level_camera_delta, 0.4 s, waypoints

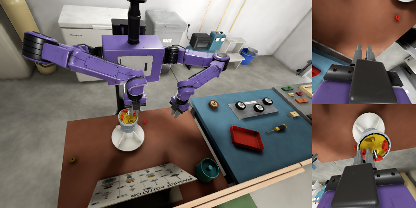R -25 576 425, 0 100 0, -97 0 -26, 14. L 207 646 489, 0 100 0, -66 1 75, 17. Base. Camera 829, 11 75 65, 99 -15 0

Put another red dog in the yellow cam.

R500500500500500500502 L500500500500501500500 B500500501
